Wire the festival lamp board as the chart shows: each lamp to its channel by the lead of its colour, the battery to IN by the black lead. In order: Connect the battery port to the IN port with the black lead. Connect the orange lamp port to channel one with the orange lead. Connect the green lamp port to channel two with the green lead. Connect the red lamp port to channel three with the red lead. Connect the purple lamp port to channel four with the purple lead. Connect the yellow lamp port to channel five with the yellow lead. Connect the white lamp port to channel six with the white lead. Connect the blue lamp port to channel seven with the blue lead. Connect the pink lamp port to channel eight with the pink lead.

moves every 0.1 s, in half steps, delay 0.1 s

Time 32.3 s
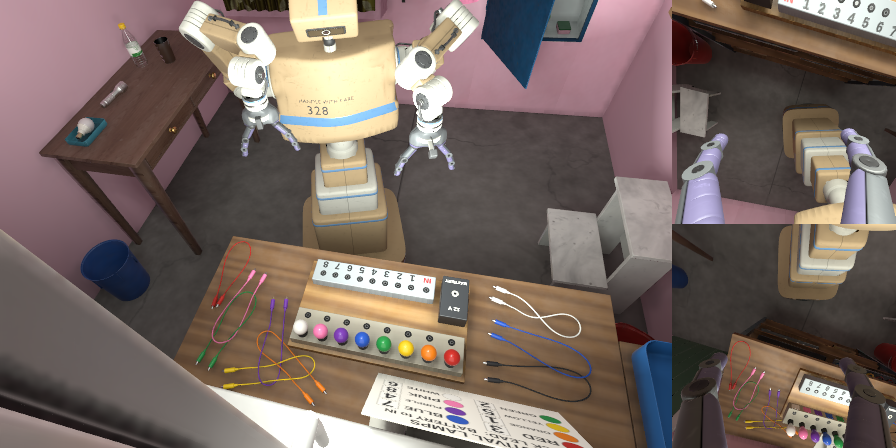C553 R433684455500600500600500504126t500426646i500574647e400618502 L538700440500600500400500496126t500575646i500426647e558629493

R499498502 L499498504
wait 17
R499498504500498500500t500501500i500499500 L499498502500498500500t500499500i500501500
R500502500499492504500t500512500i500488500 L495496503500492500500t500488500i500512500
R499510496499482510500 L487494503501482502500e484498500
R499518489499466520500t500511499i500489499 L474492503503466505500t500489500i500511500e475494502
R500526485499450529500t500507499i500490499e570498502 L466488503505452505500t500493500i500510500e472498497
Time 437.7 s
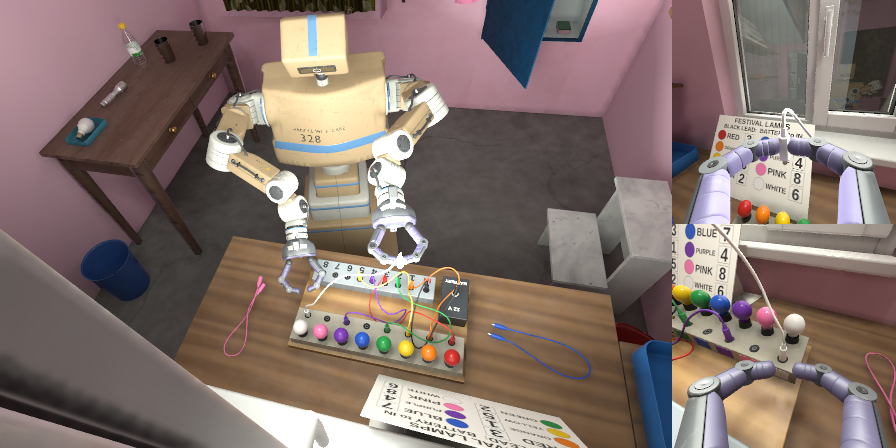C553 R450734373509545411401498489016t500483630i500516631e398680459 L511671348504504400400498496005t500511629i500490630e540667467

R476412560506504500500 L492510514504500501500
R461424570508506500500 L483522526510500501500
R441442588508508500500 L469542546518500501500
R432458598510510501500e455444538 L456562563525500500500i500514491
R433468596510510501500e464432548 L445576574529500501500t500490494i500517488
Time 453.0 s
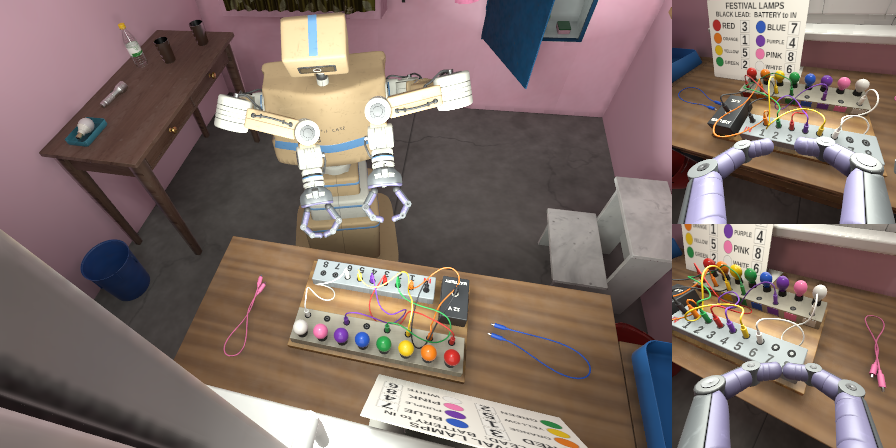C553 R464728407510560421401500487001t500489629i500507629e411661470 L510714407501555416400499498020t500519629i500482630e558662473

R471474500496504499500t500501501i500501502
R455460498496508499500t500501502i500501502e477472517
R443450497494512500500t500500502e472460528
R438446498494512500500t500502501i500500501e470462527
R447454498494510498500t500500499i500499499
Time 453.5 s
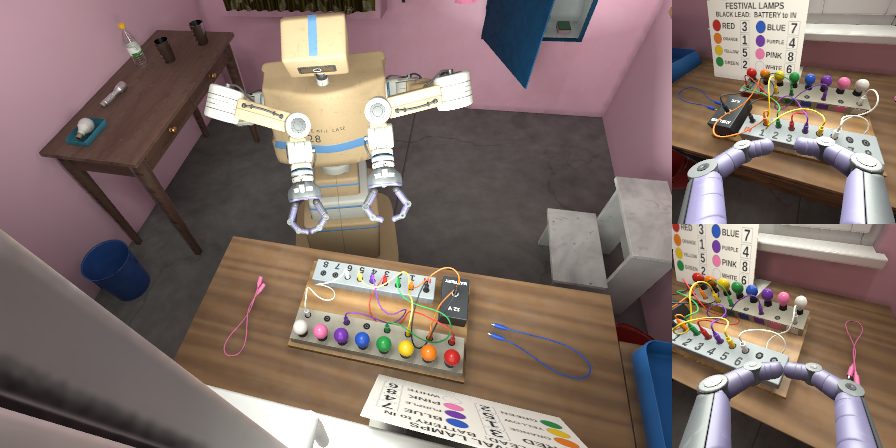C553 R454720406505557418400500493000t500491630i500507630e406656473 L510714407501555416400499499020t500519629i500482630e558662473

R461466498496508499500t500507494i500487491
R477480500t500514488i500478481
Rt500515488i500477481
R498496501t500510493i500484488
Rt500506496i500489492
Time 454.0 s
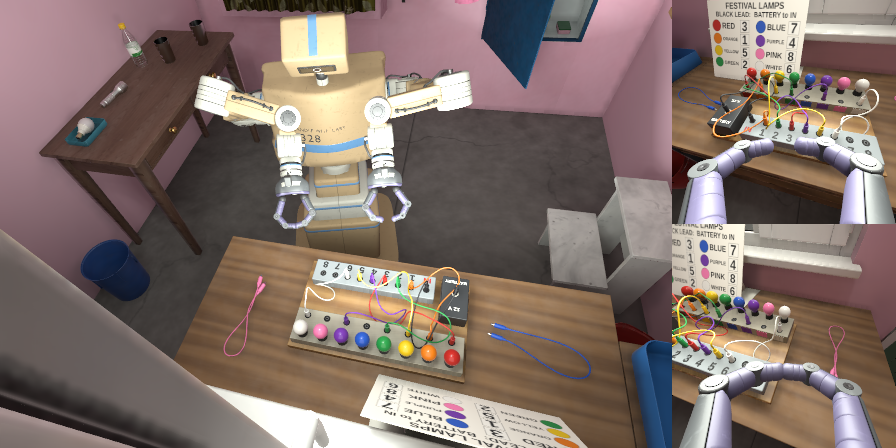C553 R447714406502555416400500498000t500493627i500504628e401652476 L510714407501555416400500498020t500519629i500482630e558662473

Rt500502498i500495496
Rt500498501i500501500 B501502499
Rt500496501i500504501 B504507497
B508516493
Rt500500499i500499499 B512526489
Rt500509494i500486491 B517535485
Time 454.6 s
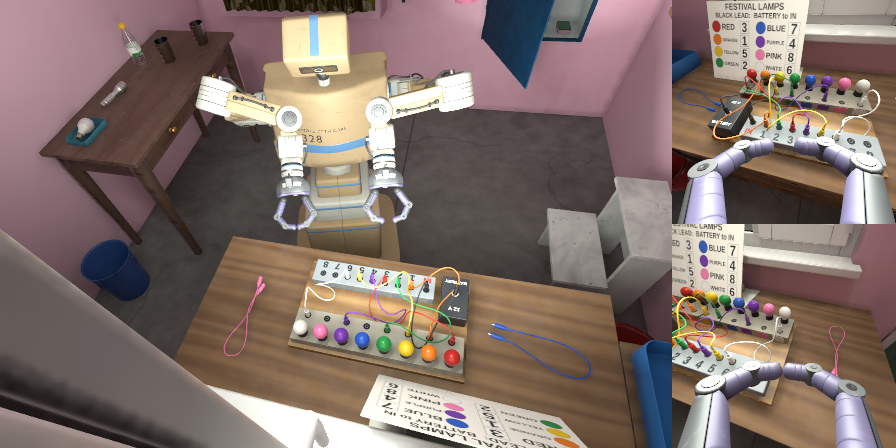C553 R449714404501555416400500499001t500490628i500507629e403652475 L511714405500555416400500499020t500519629i500482630e560662471

Rt500516489i500477482 B522543481
Rt500515490i500479483 B526550478
R501498502500502500500t500511493i500483487 B528555476
Rt500498504i500504504 B530560474
B532565472
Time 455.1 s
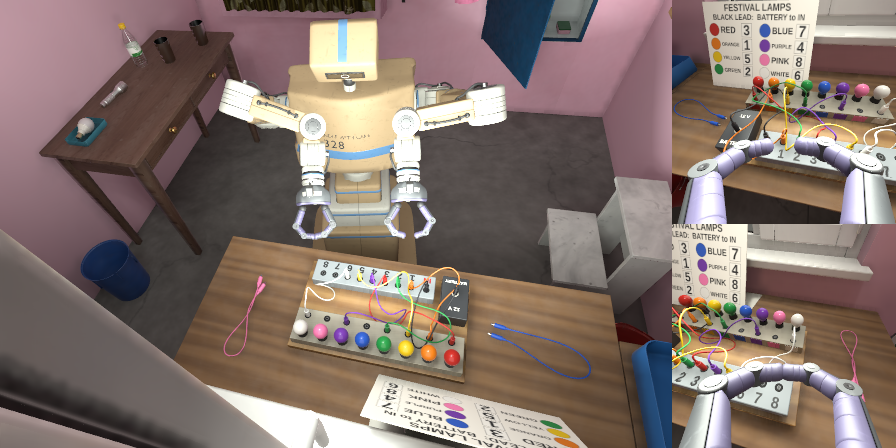C553 R464714393494555417400500507000t500493626i500504627e426652467 L526714389494555416400500507020t500519629i500482630e582662448

Rt500497503i500505504 B533565471
Rt500495500i500505501 B533564472
Rt500503496i500493494 B532563473
Rt500512491i500481485 B531560474
Rt500518487i500474478 B529556475
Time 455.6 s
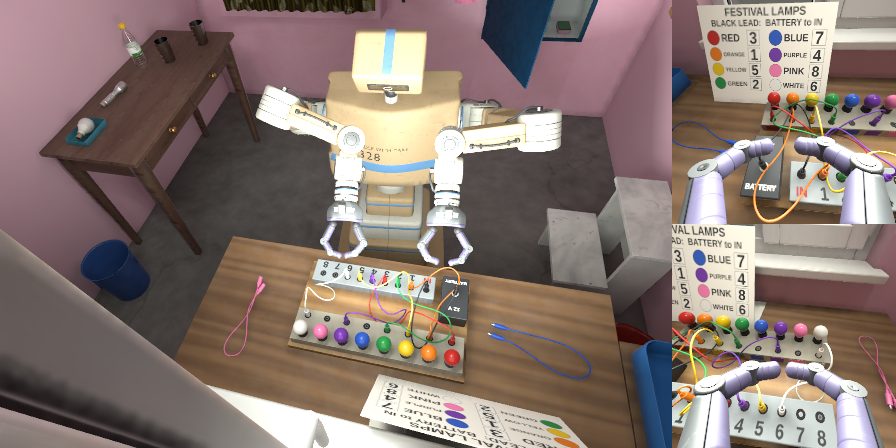C553 R480715379486555418401500516003t500489629i500508630e447652457 L542714369486555417401499516020t500519629i500482630e601662426

Rt500513491i500481485 B525550478
Rt500508495i500486490 B522544481
Rt500504497i500491494 B518536484
Rt500500499i500496498 B514527488
Rt500496501i500503501 B509518492
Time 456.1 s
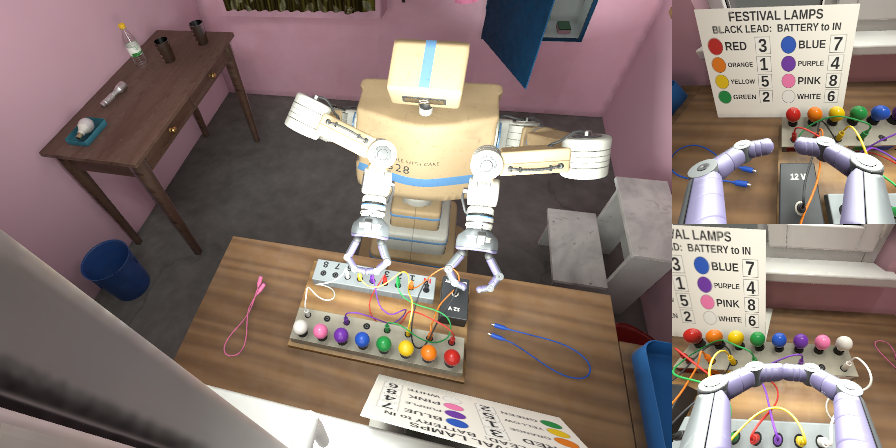C553 R493714365480555419403500524000t500493627i500504627e467652445 L554714350480555419403499524020t500519629i500482630e617662401

Rt500495502i500505502 B504509497
Ri500505502
Rt500501500i500499500
Rt500510494i500486491
Rt500517489i500477482
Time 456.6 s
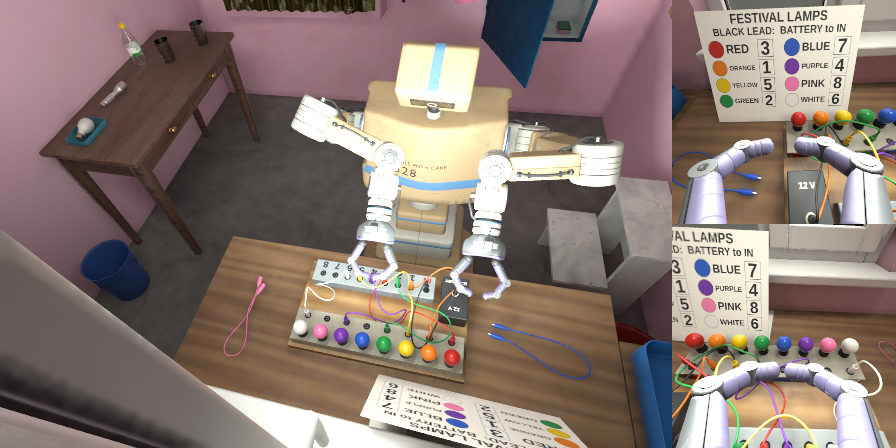C553 R495714364479555419403500525003t500488628i500508629e469652444 L555714348479554419403500525020t500519629i500482630e619661399

R500498500t500515490i500479483
Rt500511494i500484488
Rt500506496i500488492
Rt500502498i500494496
Rt500498501i500499500
Rt500495503i500505503
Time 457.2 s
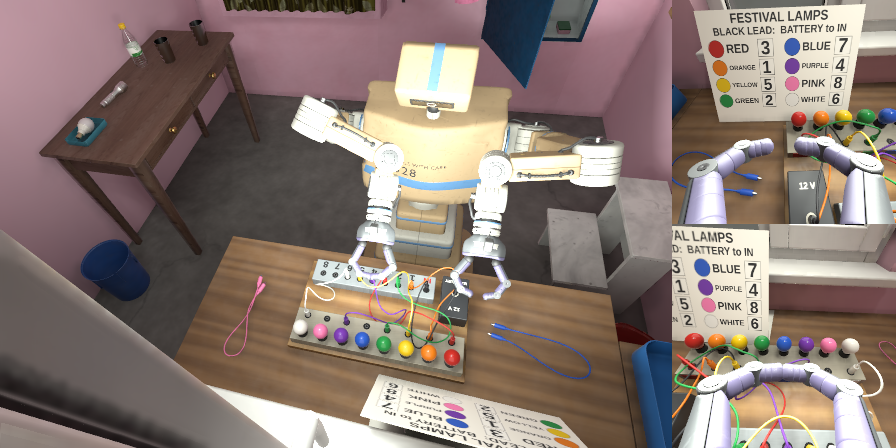C553 R495714363479555419403500525000t500492626i500504627e469652444 L556714348479555419403500525020t500519629i500482630e619662399

Rt500496502 L504500501501498502500t500498500i500502499
L511504497507492506500t500496499i500505498e507494504
Rt500506497i500492495 L523510492515484512500t500498500i500501500e513486512
Rt500514491i500481486 L535516486526474519500t500500501i500500501e521480516
Rt500517488i500476480 L545524485536464528500e526480517
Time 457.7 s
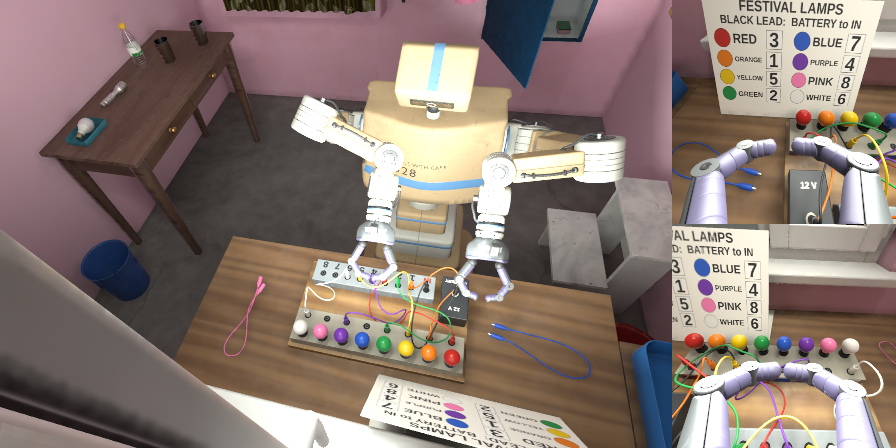C553 R495714363479555419403500525000t500492627i500504627e469652444 L560717346483561423401490514016t500516629i500484630e622659402

Rt500513491i500481485 L547526488543460532500e525488513
Rt500508495i500486490 L540526496547456533500e522502502
Rt500504497i500491494 L529522506549456532500e510502501
Rt500500499i500497498 L520520518550454528500e499504498
Rt500496501i500503501 L512520526551454526500e492508492
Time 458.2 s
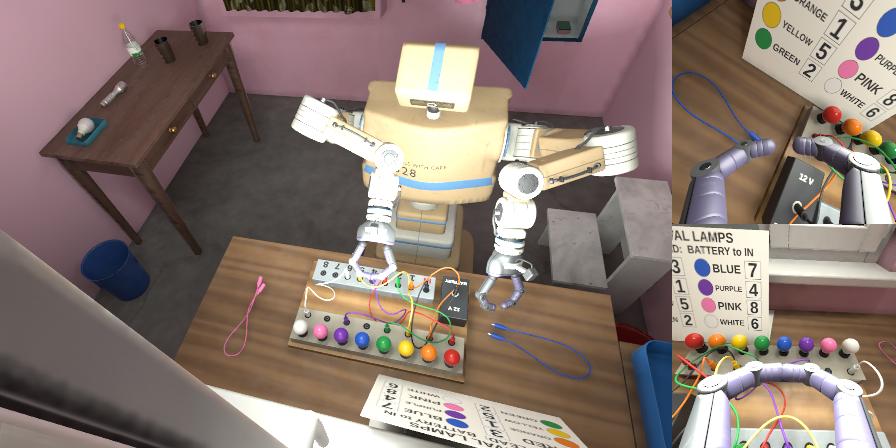C553 R495714363479555419403500525000t500492626i500504627e469652444 L569725346488585448412467467017t500517630i500483631e626657403

Rt500495502i500506502 L507522529552454524500e484508490
Ri500505502 L507528527554452523500e481512487
Rt500505498i500494496 L513534520551452518500
Rt500513492i500482487 L525544509552452516500
Rt500518488i500476481 L533554499550452513500e479540472
